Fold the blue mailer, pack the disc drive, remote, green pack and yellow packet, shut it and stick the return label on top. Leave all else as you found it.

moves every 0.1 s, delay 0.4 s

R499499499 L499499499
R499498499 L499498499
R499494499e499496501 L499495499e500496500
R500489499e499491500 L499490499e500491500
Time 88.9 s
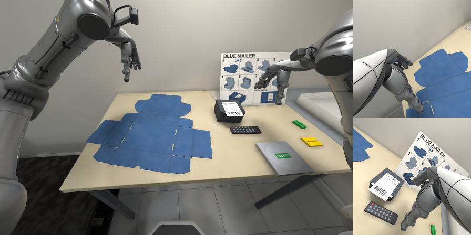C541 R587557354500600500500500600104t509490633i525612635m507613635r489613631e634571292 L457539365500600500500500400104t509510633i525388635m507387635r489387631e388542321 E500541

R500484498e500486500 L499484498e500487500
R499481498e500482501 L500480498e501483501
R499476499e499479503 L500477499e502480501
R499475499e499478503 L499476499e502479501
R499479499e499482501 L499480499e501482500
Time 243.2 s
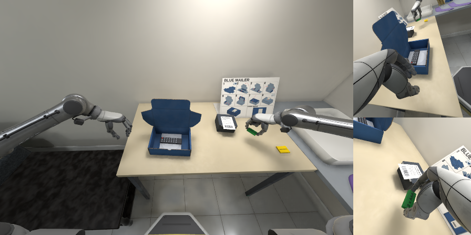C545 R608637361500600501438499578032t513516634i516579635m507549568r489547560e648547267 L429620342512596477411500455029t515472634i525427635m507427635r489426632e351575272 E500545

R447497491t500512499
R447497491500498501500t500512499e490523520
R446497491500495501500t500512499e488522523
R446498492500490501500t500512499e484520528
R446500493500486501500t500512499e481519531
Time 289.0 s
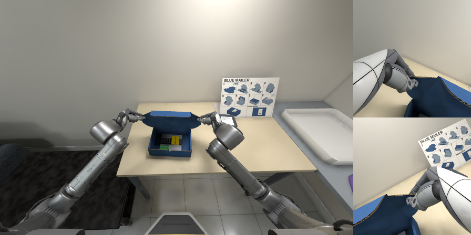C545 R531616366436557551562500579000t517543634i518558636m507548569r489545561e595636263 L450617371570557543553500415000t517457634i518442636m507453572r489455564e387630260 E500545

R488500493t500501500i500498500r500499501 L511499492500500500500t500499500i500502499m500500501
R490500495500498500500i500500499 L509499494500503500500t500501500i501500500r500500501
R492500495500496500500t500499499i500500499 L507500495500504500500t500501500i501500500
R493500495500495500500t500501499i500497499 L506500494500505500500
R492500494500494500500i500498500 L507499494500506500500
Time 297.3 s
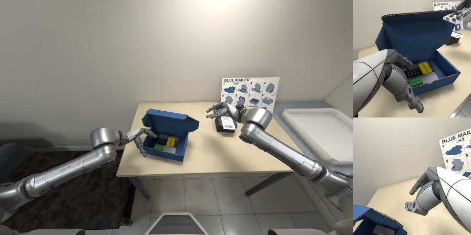C545 R542609370420557518522500597012t515531634i517570635m506547580r489543571e631603268 L463635337551585487476500403103t509510633i525392636m506390635r489390632e361604263 E500545

L501506499t501494499i500506499m500511500r500511500
L501506499t501496499i500507499m500511500r500511500
L501506498t501494500i500508500m500511500r500511500
L502506498t501491500i500510500m500511500r500511500
L502506499t502489500i500510500m500511500r500510500
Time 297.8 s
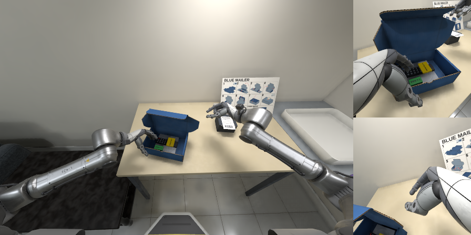C545 R542609370420557518522500597012t515531634i517570635m506547580r489543571e631603268 L463637337551585487475500403085t510500635i524397636m506401635r489399631e362605263 E500545

L502506499500499500500t502490500i500511500m500511500r500510500
L501505499t502490500i501511500m500505500r500511500
L501505498500500500500t502490500i500511500m500505500r500505500
L501506498t502490500i500511500m500504500r500504500
L502506499t502491500i500506500
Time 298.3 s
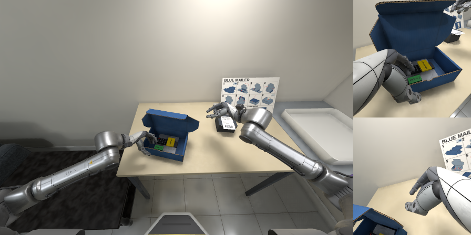C545 R542609370420557518522500597012t515531634i517570635m506547580r489543571e631603268 L464641337551585487476500403056t512488634i524412636m506420635r489418631e363607262 E500545

L502506499t501496500i500504500
L501505499t501497500
L500504499t500497499i500504499m500501499
L500503499t500501500i500501500m500499500
L501503499t500500501i500499500m500499500
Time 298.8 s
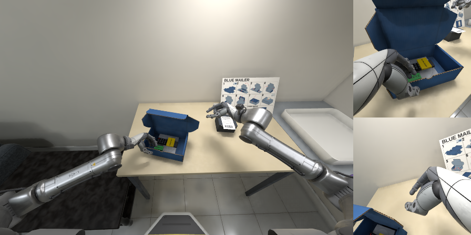C545 R542609370420557518522500597012t515531634i517570635m506547580r489543571e631603268 L465644337551585487476500403030t515473634i525427636m506428635r489427631e365610261 E500545

L501503499m500499500
L501503498t500499500i500499500
L501503498
L501503499
L501502499
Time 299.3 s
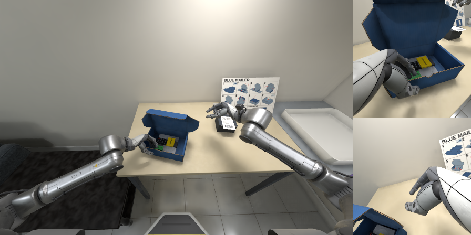C545 R542609370420557518522500597012t515531634i517570635m506547580r489543571e631603268 L465646337551585487476500403028t515472634i525429635m506428635r489427631e366611260 E500545

L500501499
hold
Lt500498500i500503500m500502500r500502500
Lt501495500i500505500m500504500r500505500
Li500505500
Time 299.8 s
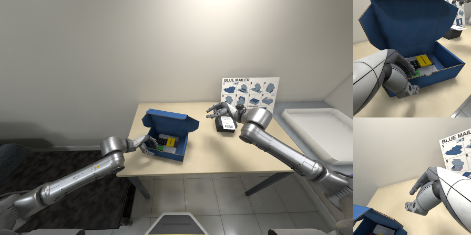C545 R542609370420557518522500597012t515531634i517570635m506547580r489543571e631603268 L466648336551585487476500403028t515471634i525428635m506427635r489427631e367612260 E500545

Lt501496500i500505500m500504500r500505500
Lt501496500i500505500m500504500r500505500
Li500505500m500504500r500505500
Lt501496500i500506500m500504500r500505500
Lt501496500i500506500m500504500r500505500
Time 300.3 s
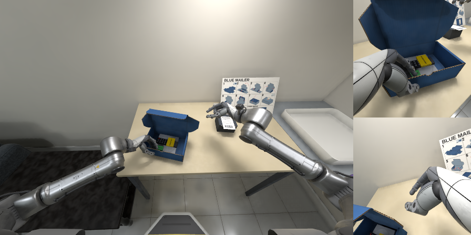C545 R542609370420557518522500597012t515531634i517570635m506547580r489543571e631603268 L466649337551585487476500403019t516467634i525433636m506431635r489432631e367612260 E500545

Li500506499m500504500r500505500
Lt501496500i500505499m500504500r500505500
Li500501499m500504500r500505500
Lt501496500m500504500r500501500
Lt500501500m500504500
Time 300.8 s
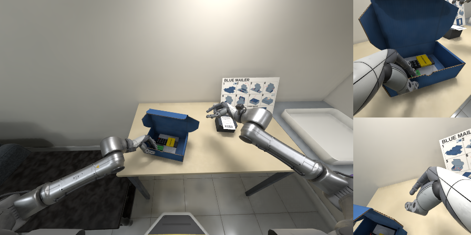C545 R542609370420557518522500597012t515531634i517570635m506547580r489543571e631603268 L466649337551585487476500403006t517461634i525441636m506437635r489439631e367612260 E500545

Lt501490497i499506498m500502499r500503499
Lt503475489i497515494m500506496r500505498
Lt505462480i495521490m499510494r500507497
L501499499500499500500t505462478i495521489m499510494r500507497
L504499499500498500500t505462479i495521489
L507499499500496500500t505463479
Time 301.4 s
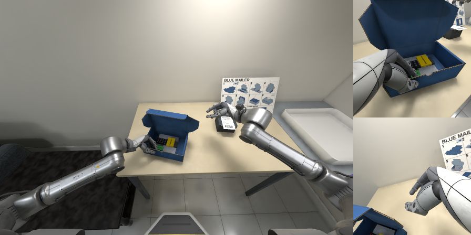C545 R542609370420557518522500597012t515531634i517570635m506547580r489543571e631603268 L466649337551585487476500403000t517459634i525442635m506442636r489442632e367612260 E500545

L508499499500496500500t505463479
L508499499500496500500t504463480i496522489m500510495
L508499500500495500500t504463480
L508499500500495500500t504463480
L508499499500496500500t504463479
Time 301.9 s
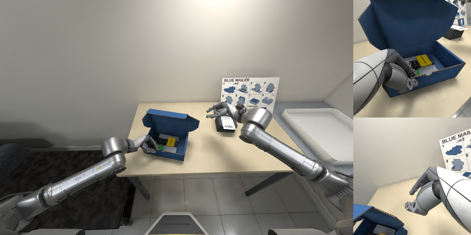C545 R542609370420558518522500597012t515531634i517570635m506547580r489543571e631603268 L467649337552585489478500402000t517456634i524444635m506443634r489443632e369615259 E500545

L508499499500496500500t504463479
L508499499500496500500t504463480
L508499499500496500500t504463480
L508499499500496500500t504463480
L507499499500497500500t504463479
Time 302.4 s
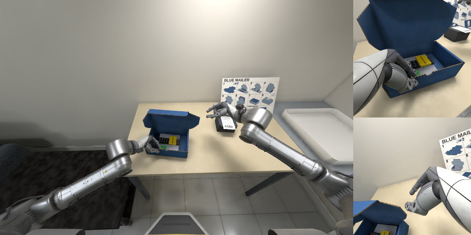C545 R542609370420557518522500597012t515531634i517570635m506547580r489543571e631603268 L472649337553585493487500401000t517456634i525444635m507443634r489444631e375621258 E500545

L503499499500498500500t504463479
Lt504463480
Lt504463480
Lt504463480
R497500500 Lt504463480
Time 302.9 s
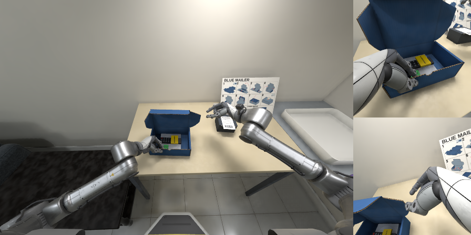C545 R542609370420557518522500597012t515531634i517570635m506547580r489543571e631603268 L476649337553585497494500400000t517456634i525444635m507443634r489444631e381627257 E500545

R491504502500498500500 Lt504463480
R486509505500495500500e495499511 Lt503463480
R484510506500494500500e494499513 Lt503463480r500507497
R483510505500495500500e493501513 Lt503463480
R483510505501495500500 Lt503463480
R486508504501495500500 Lt503463480
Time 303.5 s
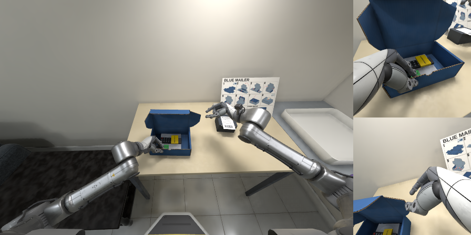C545 R541610370420557517521500598012t515531634i517570635m506547580r489543571e630604270 L476649337553585497495500400000t517456634i525444635m507443634r489444631e382627257 E500545

R492504501500497500500 Lt503463480
Lt503463479
R499499499 Lt503463480
Rt500502500i500498500 Lt503463480
Rt501505500i501495500 Lt503463480
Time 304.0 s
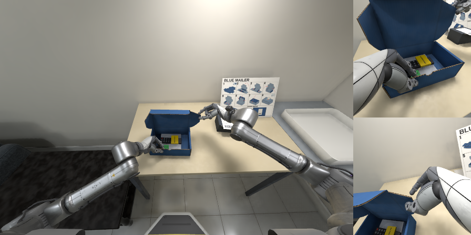C545 R533616373419557510512500599012t515531634i517570635m506547580r489543571e627604276 L476649337553585497495500400000t517457634i525444635m507443634r488444631e382627257 E500545

Lt503463480
Rt501504500i501495500 Lt503463480
Rt501504500i500495500 Lt503463480
Ri500495500 Lt503463480
Rt501504500i500495500 Lt503463480
Rt500504500i500495500 Lt502463480
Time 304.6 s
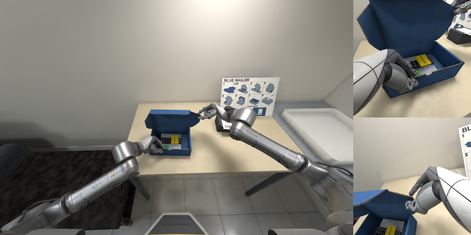C545 R531617374418557508510500599006t516534634i518566636m506547580r489543571e626604277 L476649337553585497495500400000t517456634i525444635m507443634r488444631e382627257 E500545

Ri500495500 Lt502463480
Rt500504500 Lt502463480r501507497
R499499498500502500500t500501500i501497499 Lt502463480
R499499495500508500500t500506498i501493497m501500498r500500498 Lt502463480
R499499493500513500500t501508497i502490496m501500496r500500497 Lt502463480
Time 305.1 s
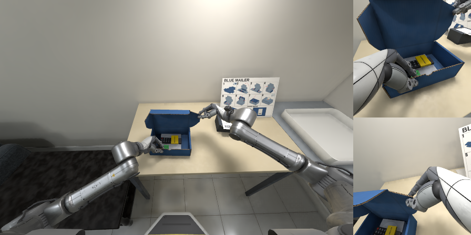C545 R531617373418557508510500599000t517539634i518560636m506547580r489543571e626604277 L476649337553585497495500400000t517456634i525444635m507443634r488444631e382627257 E500545

R498499492500515500500t500508497i501491497r500500497 Lt502463480
R497499492500516500500t501508497m500500497r500500497 Lt502463480
R497499492500516500500t500508498i501491497m500500497r500500497 Lt502463480i495521489
R496500491501516500500t501507498m500500497r500500497 Lt502463480
R495499490501516500500t501507498m500500497r500501497 Lt502463480
